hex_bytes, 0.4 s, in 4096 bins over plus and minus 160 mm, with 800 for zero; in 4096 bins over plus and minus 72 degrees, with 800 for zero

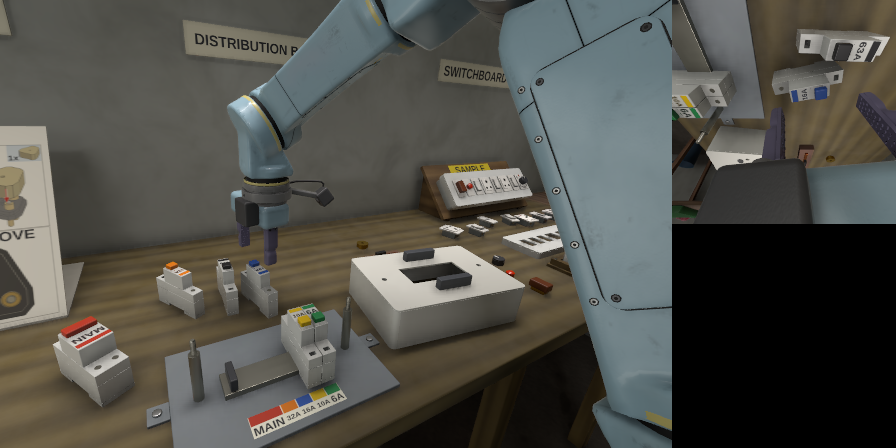R -91 229 458, 0 100 0, -67 0 74, 72. Camera 333, 2 35 94, 100 -6 0

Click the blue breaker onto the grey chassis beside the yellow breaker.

7FB8268DC800800800000
